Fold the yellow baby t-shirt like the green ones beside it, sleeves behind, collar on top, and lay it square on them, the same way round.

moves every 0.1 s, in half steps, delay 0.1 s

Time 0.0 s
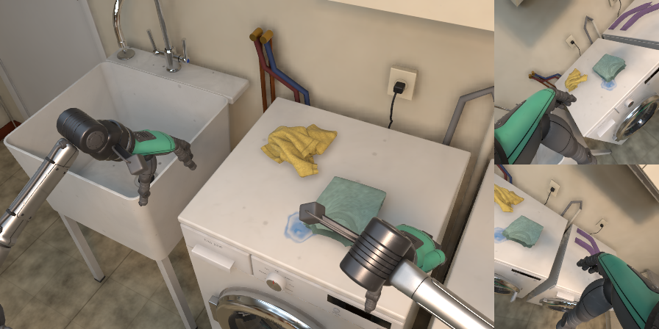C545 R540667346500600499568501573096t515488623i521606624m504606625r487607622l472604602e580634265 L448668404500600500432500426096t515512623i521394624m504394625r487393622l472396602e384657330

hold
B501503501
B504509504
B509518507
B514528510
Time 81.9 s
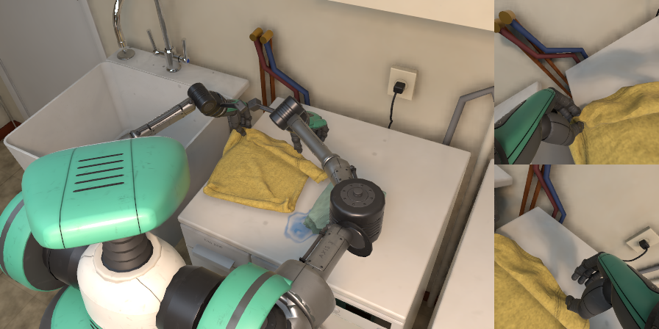C545 R518732487500600500553500584030t515525624i521570625m504570625r488571621l473573610e534676385 L477740516514599493452500412000t516456622i522443625m504446624r488449622l472446609e389702450

R492518514500492500500t500501500i500499500m500499500 L497498503491506482500
R492518514500492500500t500505499i500497500m500498500r500498500l500497500 L497498503490508480500
R494518513500494500500t499496501i500500501 L494500502490508480500
R494516511500494500500t500503500i500498500r500499500 L494498502491506482500
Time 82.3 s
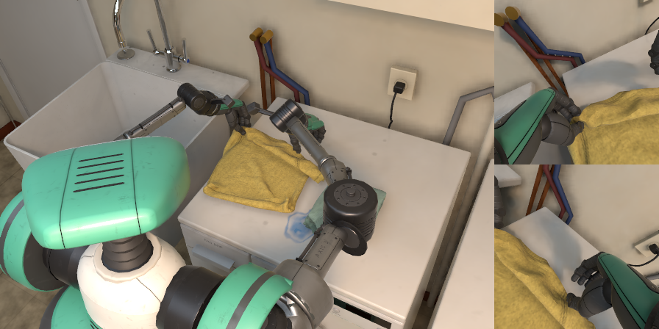C545 R516736490500600499549501587021t515531623i521565625m504568625r488568621l473569610e531679388 L477740516529594484447502415000t516456622i522443625m504446624r488449622l472446609e386704448

R496510506t501510498i500494499m500497499 L496498501494504490500
Rt500497501i500501500m500499500
R500498500502500499500
L502498499
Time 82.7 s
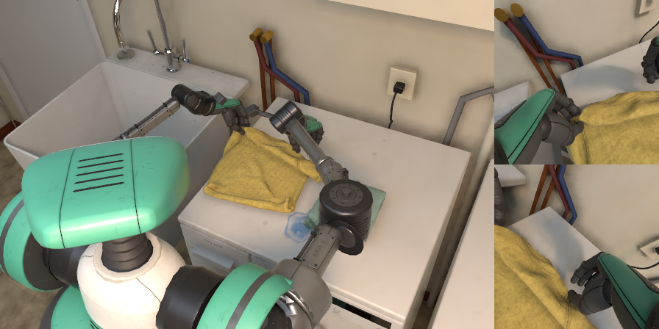C545 R516738491500600499547501588017t516533623i521564625m504566625r488567621l473569610e530679388 L476740516533593481446502416000t516456622i522443625m504446624r488449622l472446609e385705448

hold
Rt500499500
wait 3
R498502501
R496506501
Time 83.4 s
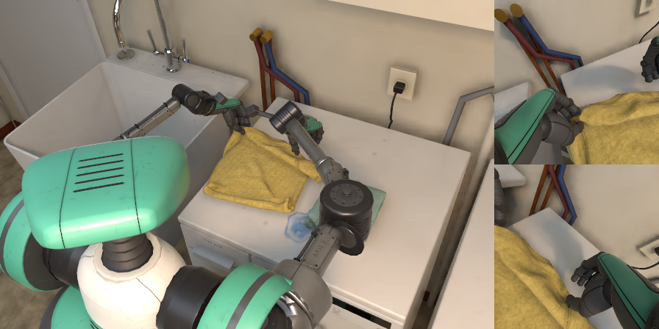C545 R516738492500600500547500588024t515527624i521566625m504566625r488567621l473569610e530679388 L477740516533593481446502416000t516456622i522443625m504446624r488449622l472446609e385705448

R494510502
R494510502
R496510501
R498510501
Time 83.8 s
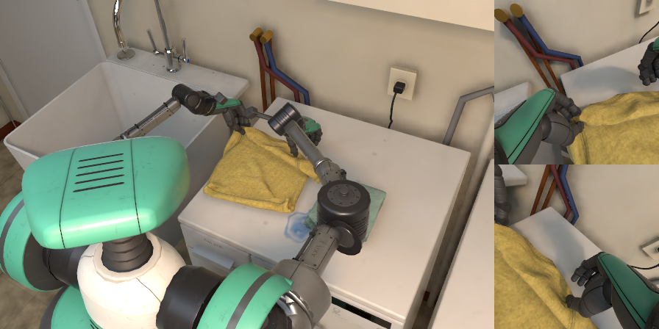C545 R515740492500600500547500588024t515527624i521566625m504566625r488567621l473569610e529680389 L477740516533593481446502416000t516456622i522443625m504446624r488449622l472446609e385705448

R498510501
R498510501
R498510501
R498510501
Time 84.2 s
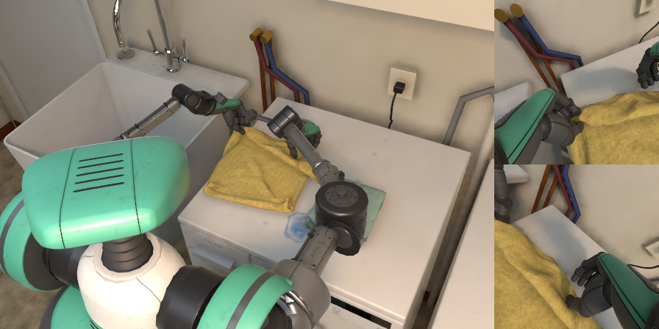C545 R514742492500600500547500588024t515527624i521566625m504566625r488567621l473569610e528681389 L477740516533593481446502416000t516456622i522443625m504446624r488449622l472446609e385705448

R500510500
R499510498
R499512498
R500512500
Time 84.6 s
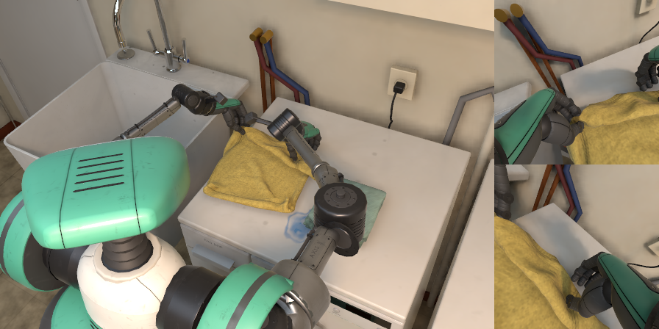C545 R514744492500600500547500588024t515527624i521566625m504566625r488567621l473569610e528682389 L476740516533593481446502416000t516456622i522443625m504446624r488449622l472446609e385705448

R500500500
hold
hold
hold
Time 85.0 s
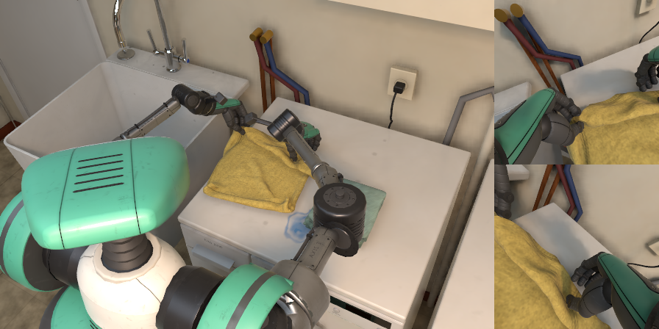C545 R514744492500600500547500588024t515527624i521566625m504566625r488567621l473569610e527682389 L476740516533593481446502416000t516456622i522443625m504446624r488449622l472446609e385705448

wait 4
R500502500t500501500i500499500l500499500
Rt500505499i500498499m500499500r500495500l500495500
R500504500t501513497i500493498m500497499r500494500l500494500
Rt502520494i500490497m500495498
Rt502517494
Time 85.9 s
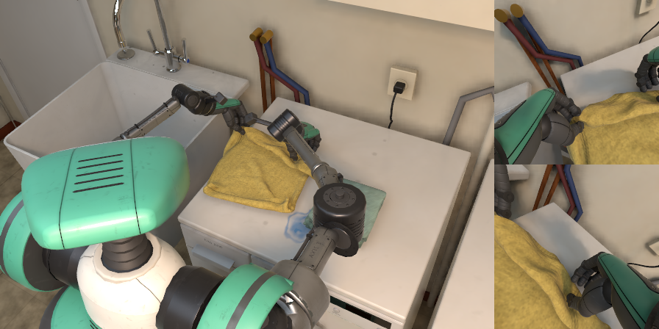C545 R514745492500600500547500588013t515535623i521562624m504564624r488562621l473564610e527683389 L476740516533593481446502416000t516456622i522443625m504446624r488449622l472446609e385705448

Rt501509497i500495499m500497500r500498500l500498500
R499502498t500499501i500499501r500498500
Rt499494503i500501501m500500501r500497500l500498500
R500504500t499494503i500501501r500497500l500498500
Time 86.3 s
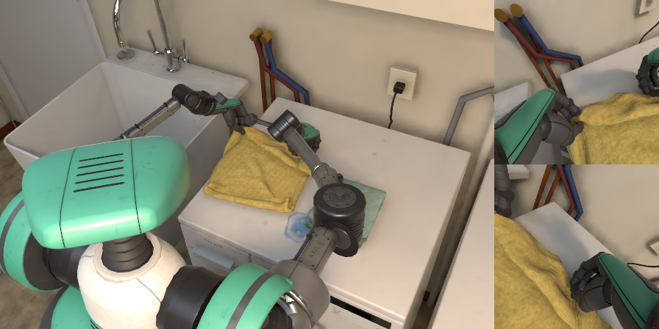C545 R514745492500600500547500588000t516546619i521557623m504561624r488560621l472562610e527683389 L477740516533593481446502416000t516456622i522443625m504446624r488449622l472446609e385705448

R500506500t499494503m500500501r500497500l500497500
Rt499495502i500502501
Rt500494502
Rr500499500l500499500
